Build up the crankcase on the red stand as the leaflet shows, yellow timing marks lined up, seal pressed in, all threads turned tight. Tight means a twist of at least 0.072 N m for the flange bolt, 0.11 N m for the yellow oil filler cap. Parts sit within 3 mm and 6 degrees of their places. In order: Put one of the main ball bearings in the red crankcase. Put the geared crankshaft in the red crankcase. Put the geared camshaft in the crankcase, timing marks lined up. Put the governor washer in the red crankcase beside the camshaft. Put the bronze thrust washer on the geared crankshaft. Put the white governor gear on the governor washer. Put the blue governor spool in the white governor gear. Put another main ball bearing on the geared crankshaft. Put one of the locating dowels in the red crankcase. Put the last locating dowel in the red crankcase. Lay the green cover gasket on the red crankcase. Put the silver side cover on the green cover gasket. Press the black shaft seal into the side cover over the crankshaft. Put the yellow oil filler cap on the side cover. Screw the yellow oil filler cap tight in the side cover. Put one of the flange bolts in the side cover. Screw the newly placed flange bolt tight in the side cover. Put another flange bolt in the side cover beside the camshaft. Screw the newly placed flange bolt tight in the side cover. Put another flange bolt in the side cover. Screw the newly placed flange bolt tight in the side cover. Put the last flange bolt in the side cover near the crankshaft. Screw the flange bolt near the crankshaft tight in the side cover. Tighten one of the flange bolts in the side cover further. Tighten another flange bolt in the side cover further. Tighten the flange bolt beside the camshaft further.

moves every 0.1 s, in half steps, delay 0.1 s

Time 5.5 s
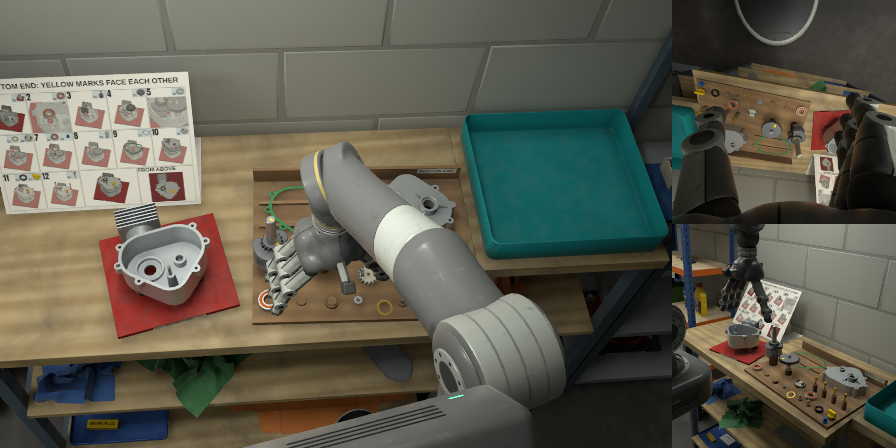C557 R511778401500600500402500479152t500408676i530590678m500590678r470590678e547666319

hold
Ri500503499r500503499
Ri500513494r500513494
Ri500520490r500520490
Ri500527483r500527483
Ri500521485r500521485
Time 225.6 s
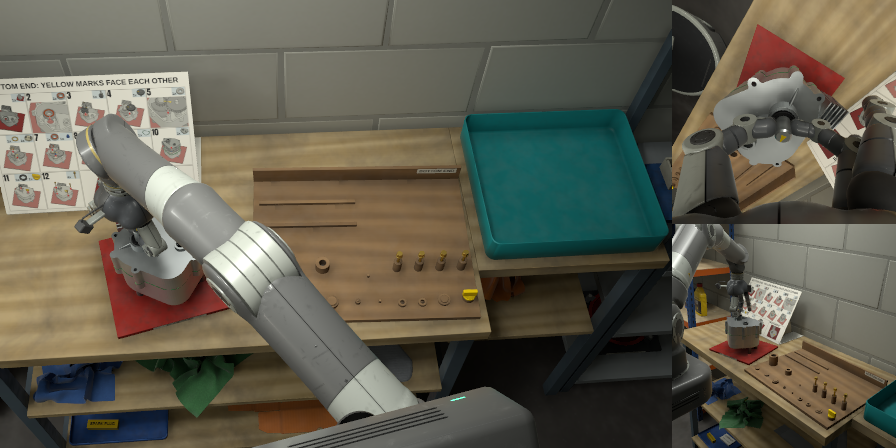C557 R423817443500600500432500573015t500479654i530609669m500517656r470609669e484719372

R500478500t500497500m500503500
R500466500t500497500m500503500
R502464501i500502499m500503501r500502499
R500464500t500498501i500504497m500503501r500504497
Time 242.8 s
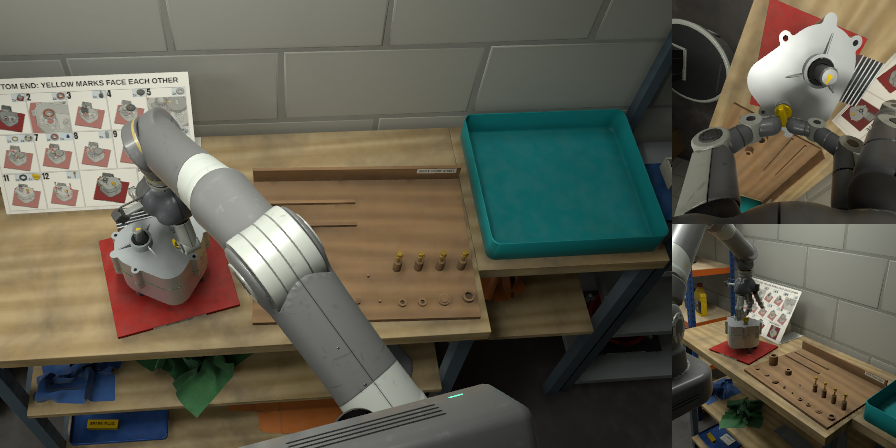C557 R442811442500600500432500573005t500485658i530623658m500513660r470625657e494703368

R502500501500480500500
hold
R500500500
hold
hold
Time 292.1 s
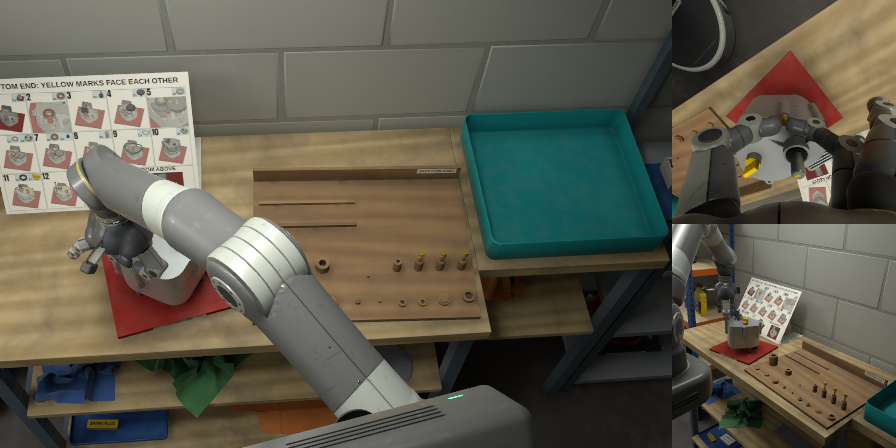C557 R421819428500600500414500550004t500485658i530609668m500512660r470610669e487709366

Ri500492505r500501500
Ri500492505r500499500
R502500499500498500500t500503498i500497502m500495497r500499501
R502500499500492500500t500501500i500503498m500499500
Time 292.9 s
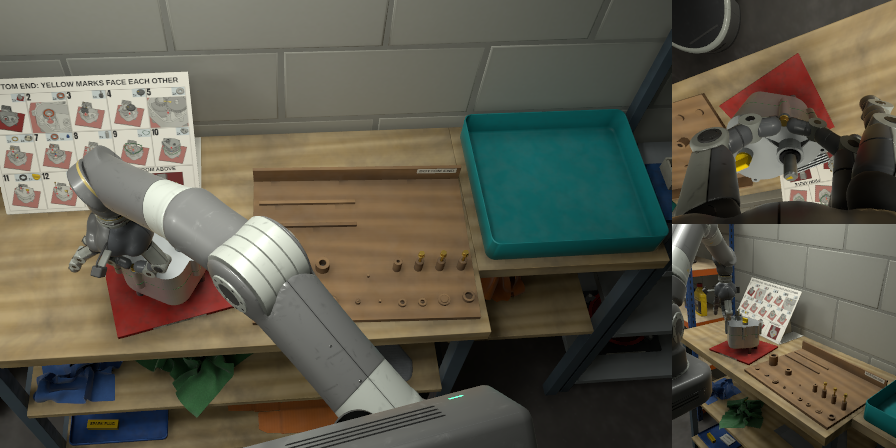C557 R422819428500600500400500509008t500483658i530605671m500514660r470608670e489709368

R500500500500398500500i500503498m500502500r500504498
R500500500500400500500i500511493r500507495
R500500500500416500500i500513491r500508494
R500500500500456500500i500513490r500509493
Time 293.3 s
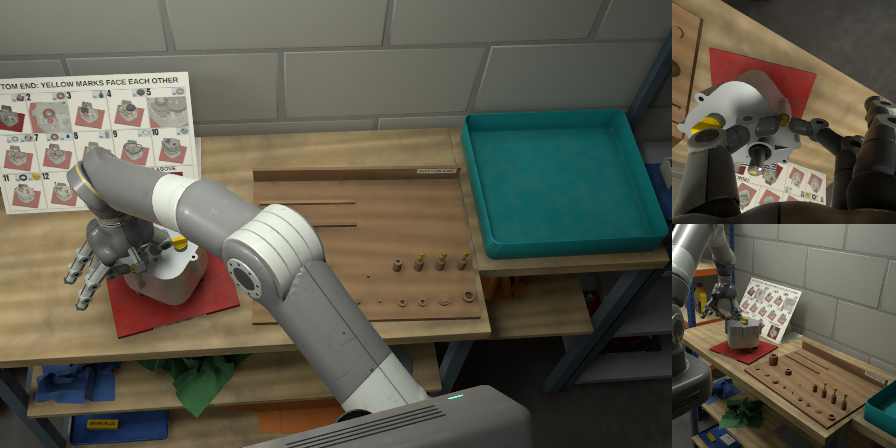C557 R422819428500600500420500440011t500481657i530614665m500516660r470615666e493709372

R500500500500488500500i500509493r500509492
Ri500506495r500509492
Rr500508493
R500498500500498500500t500505500i500502498m500495500r500506495
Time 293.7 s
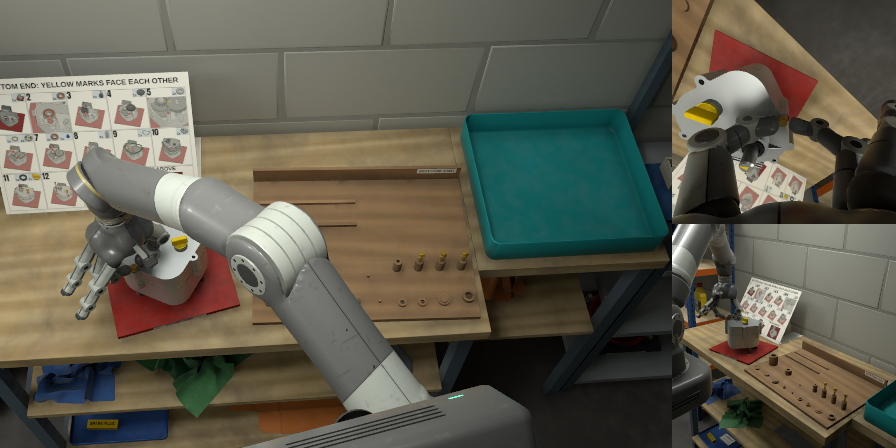C557 R422819428500600500423500436012t500481657i530623658m500516660r470621661e493709373

R500498500500492500500i500501499
R500500500500492500500m500495500
R500500500500500500500t500499500m500495500
R500500500500522500500t500500499i500500501m500497498
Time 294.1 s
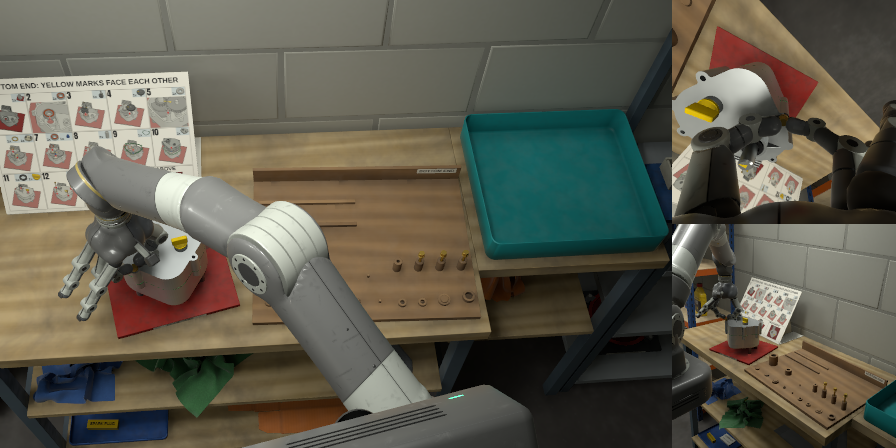C557 R422819428500600500426500433005t500484658i530624657m500512661r470625657e493709373

R500502500500564500500t500503498i500495504m500495497r500497503
R501502502500596500500t500505497i500493506m500493495r500492506
R501500502500606500500i500492506r500492507
R501500502500606500500t500506497i500492506m500492496r500492506
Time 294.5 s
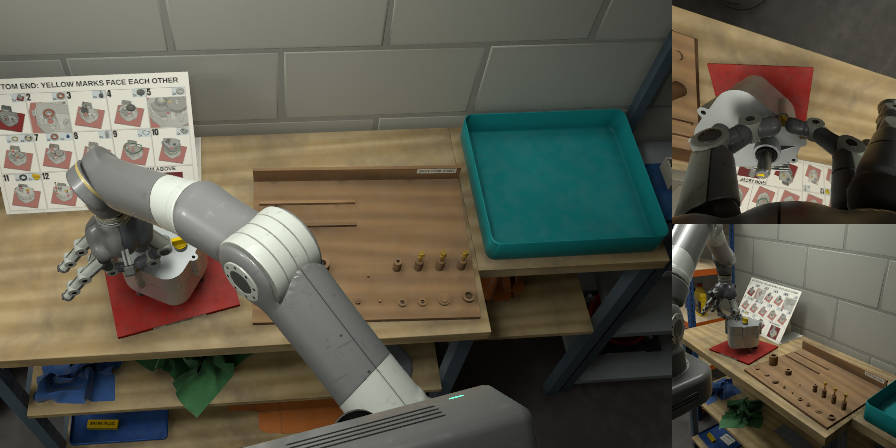C557 R421819428500600500400500491004t500484658i530618662m500511660r470618662e490709370

R502500501500606500500i500492506r500492506
R504500501502590501500i500492505r500492506
R502500501500548500500t500505497i500492505r500492505
R502500501500512500500i500492505r500494504
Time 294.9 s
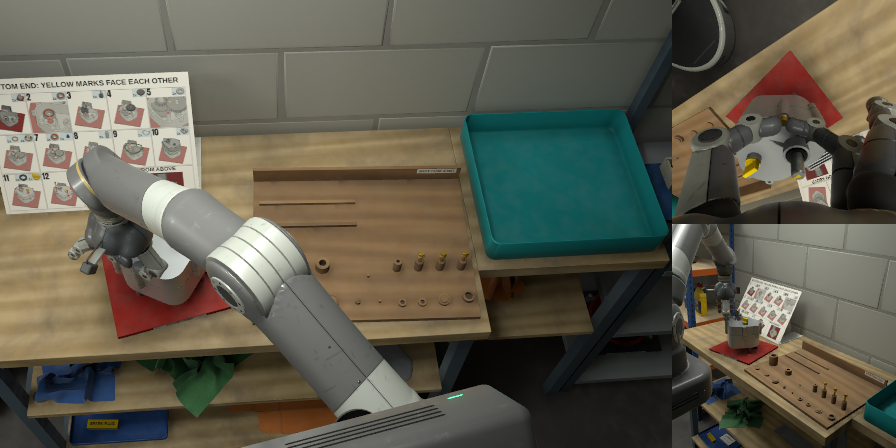C557 R421819428500600500414500551004t500485658i530608669m500512660r470609670e487709366

Ri500492505
Ri500492504r500496502
R502500501500496500500t500503498i500497502m500495497r500498501
R504500501500492500500t500501500i500504498m500499500r500501499
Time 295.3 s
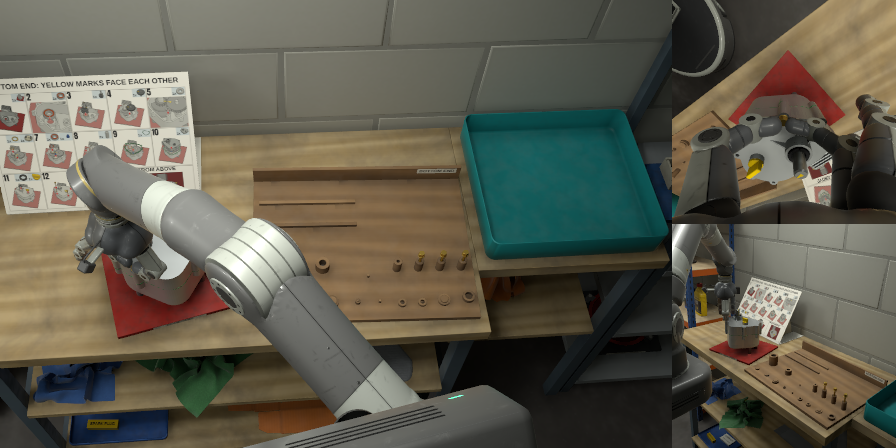C557 R421819428500600500413500550004t500485658i530600674m500512660r470603673e487709366

R502498501500474500500t500499500m500501500
R502500501500438500500t500497500m500503500r500502499e507500506
R502500501500410500500t500496500m500504500
R501500498500400500500i500501499m500503500
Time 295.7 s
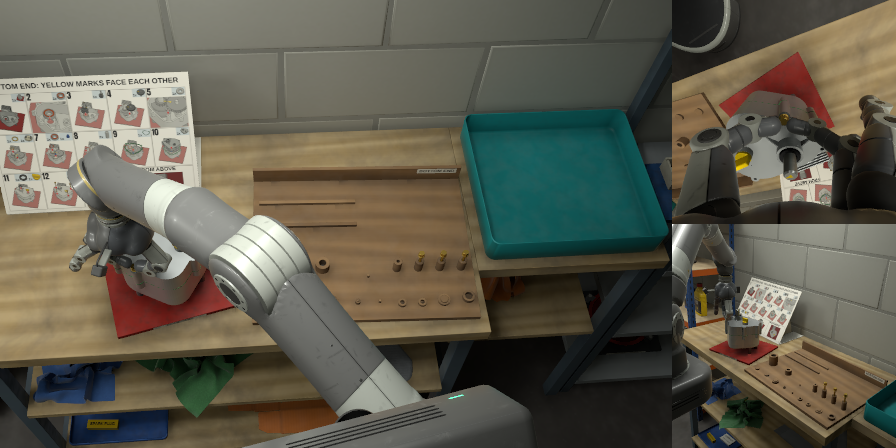C557 R422819428500600500400500509009t500483658i530604672m500515660r470606671e489709368

R501500498500398500500i500504497m500502500r500503498
R500500500500400500500i500512492r500511493
R500500500500416500500i500513491r500512491
R500500500500456500500i500512492r500512491
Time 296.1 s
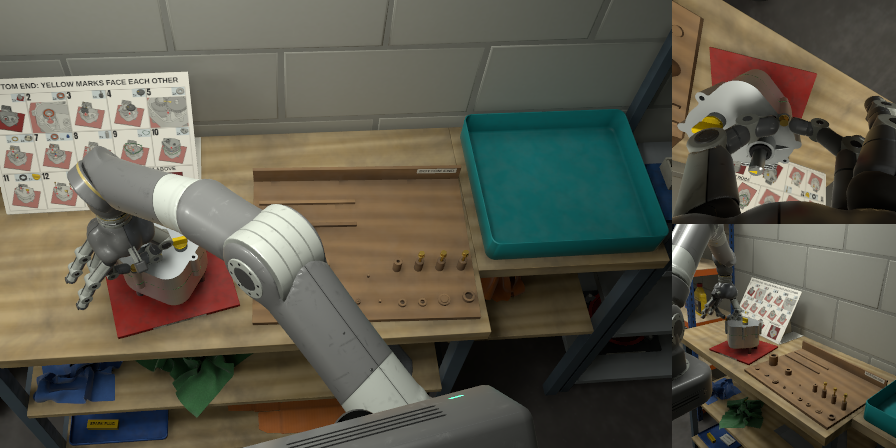C557 R422819428500600500420500440012t500481658i530614665m500517660r470615665e493709372

Ri500509493r500509493
R498500499500500500500i500506495r500506495
hold
Ri500505496
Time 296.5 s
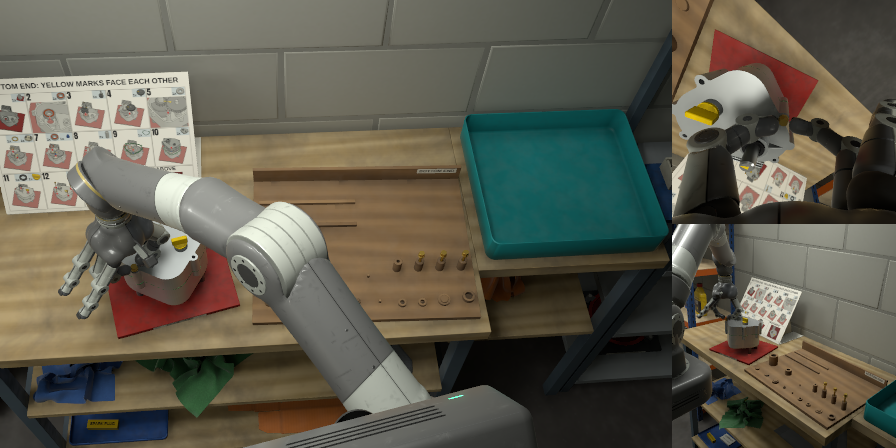C557 R422819428500600500423500436012t500481658i530621660m500517660r470624658e493710373

R502498501500504500500t500505500i500504496m500495500r500501499
R500498500500508500500i500503497
R501500498500512500500m500495500
R501502498500512500500t500504500m500495500
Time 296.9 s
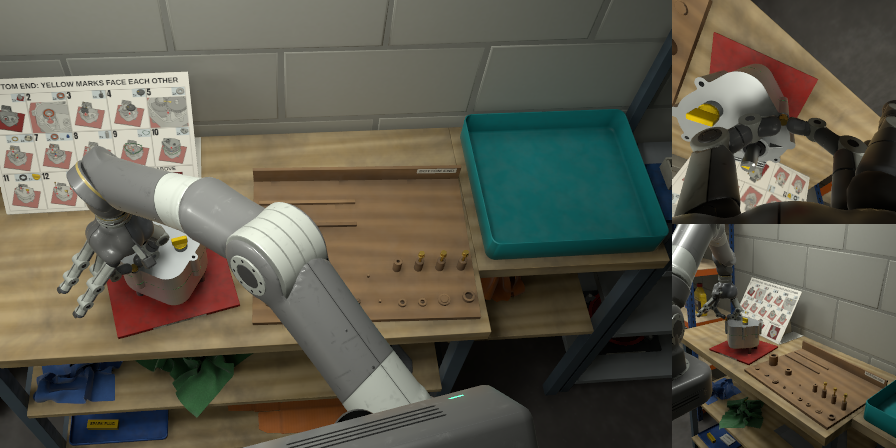C557 R422819428500600500420500440005t500484658i530625657m500512660r470623659e493709372

R500500500500524500500t500500499m500498499
R500502500500558500500t500502498i500497503m500495497r500499500
R500502500500586500500i500493506r500497503
R502502501500596500500r500496503
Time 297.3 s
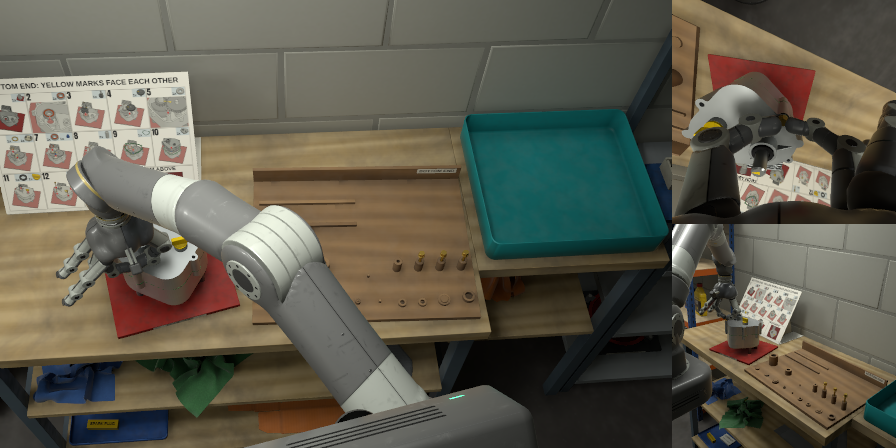C557 R422819428500600500403500477004t500484658i530622659m500512660r470619662e491709370

R502500501500598500500t500503498i500493505r500497502
R502500501500598500500i500492506m500494497r500496503
R502500501500582500500t500504498i500492506m500493496r500492506
R502500501500542500500i500492505m500492496r500492506
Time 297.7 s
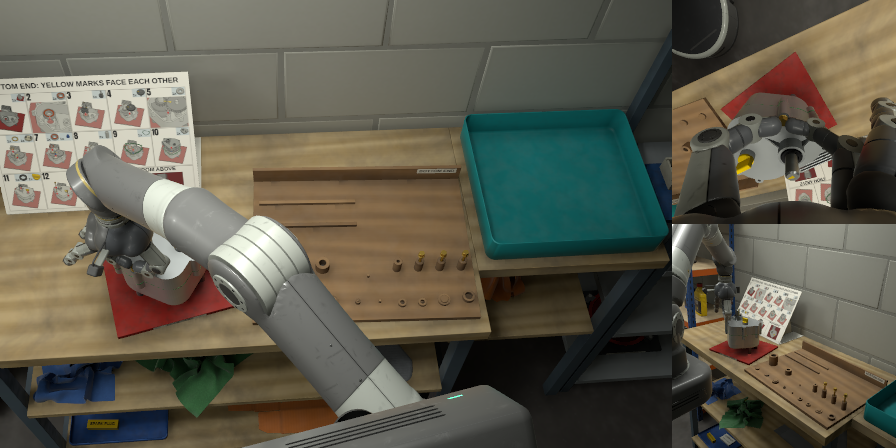C557 R421819428500600500411500547004t500485657i530612667m500512660r470614666e487710366

Rt500505498i500492505m500491496r500492505
Ri500492505r500494504
Ri500492505r500495503
R502500501500498500500t500503498i500497502m500494497r500498501
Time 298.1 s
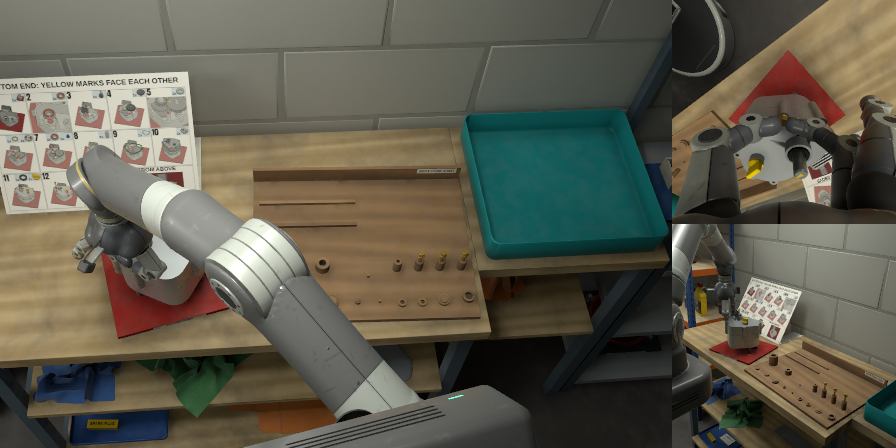C557 R421819428500600500414500551004t500485658i530602673m500512660r470606671e487710366

R502500501500492500500t500500499i500503498m500499499r500502499
R502500501500474500500t500499500i500506496m500501500
R502500499500438500500t500497500m500503500
R502500499500410500500t500496500m500504500
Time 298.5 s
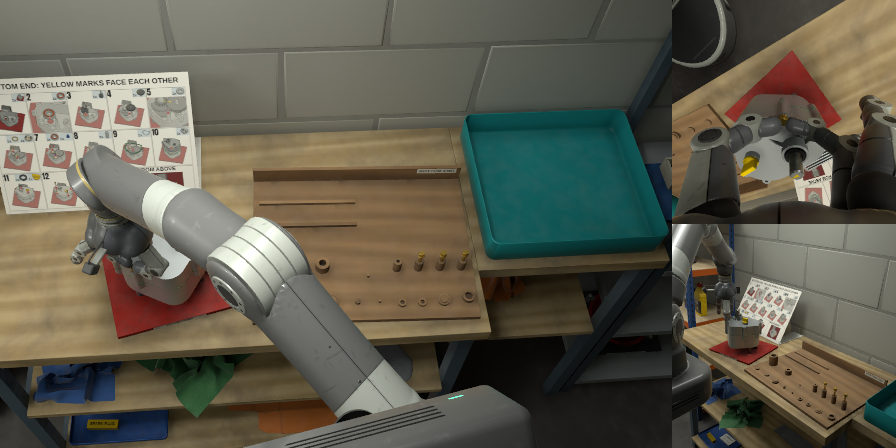C557 R422819428501600500404501528006t500484658i530606671m500513660r470608670e488709368

R501500498500400500500t500497500
R500500500500400500500e513500514
R500500500500400500500i500506496m500501500r500506495
R500500500500416500500i500512492r500509493
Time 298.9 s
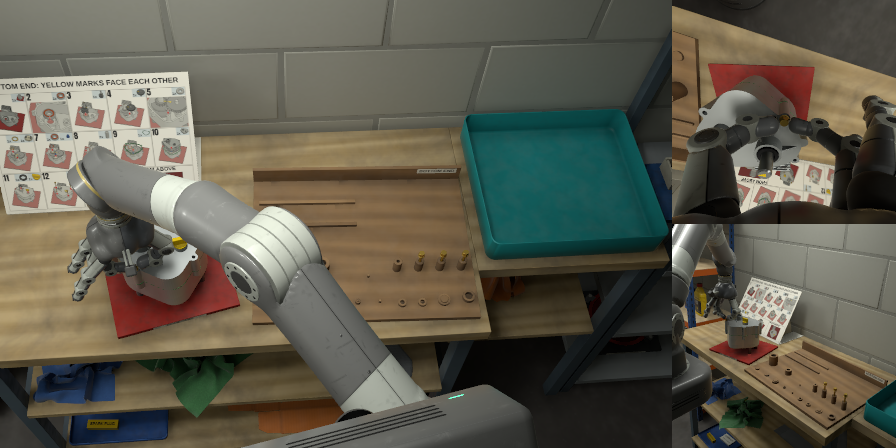C557 R422819428501600500412501453012t500481658i530608669m500516660r470609670e492709371

R499500502500456500500i500513491r500511492
R500500500500488500500i500510492r500511491
Ri500506495r500508494
Ri500504496r500504496
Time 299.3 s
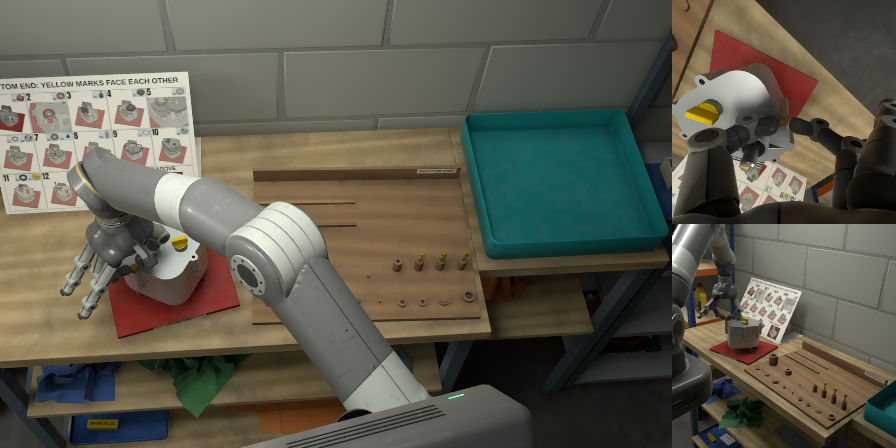C557 R422819428501600500423501436012t500481658i530622659m500516660r470621661e493709372

Rt500505500m500495500
R500498500500498500500
Ri500501499m500495500
R500500500500502500500t500504500m500495500
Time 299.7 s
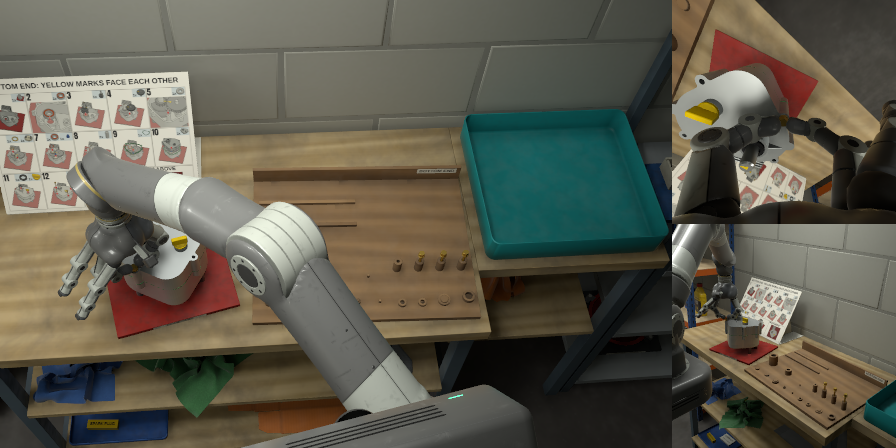C557 R422819428501600500424501435005t500484658i530624657m500513661r470624657e493709372

R500500500500522500500t500500499i500500501m500497498
R500502500500562500500t500502498i500496503m500494496r500495505
R499502502500592500500t500504496i500493506m500492494r500493506
R501500502500602500500t500504497i500492506m500492496r500493506
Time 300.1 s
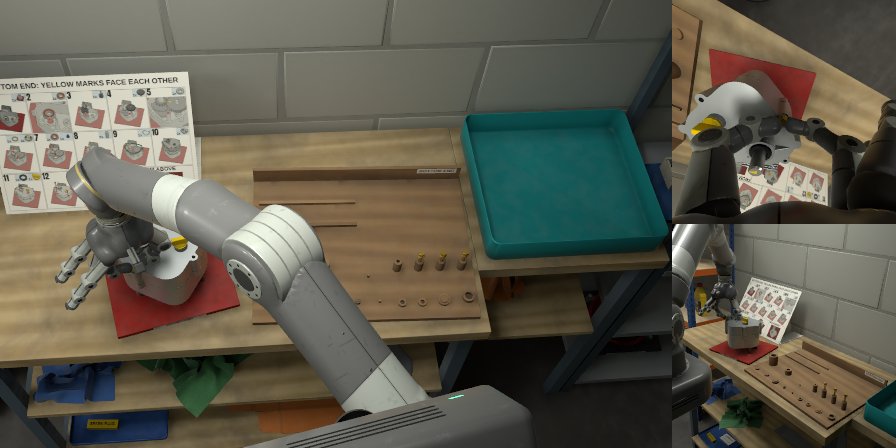C557 R422819428501600500404501472004t500484658i530621660m500511660r470621660e491709370

R501500502500604500500t500505497i500492506r500490508
R502500501500604500500i500492506r500494505
R504500501502588501500i500492505r500496503
R504500501500546500500i500492505r500497502
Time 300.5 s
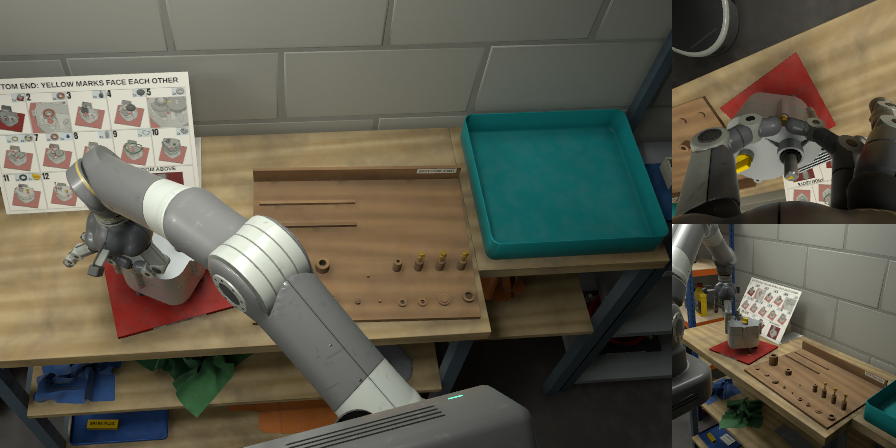C557 R421819428500600500411500546004t500485658i530611667m500512660r470610669e487709366

R504500501500512500500i500492505
Ri500492505r500498501
Ri500492504
R504500501500496500500t500503498i500497502m500495497
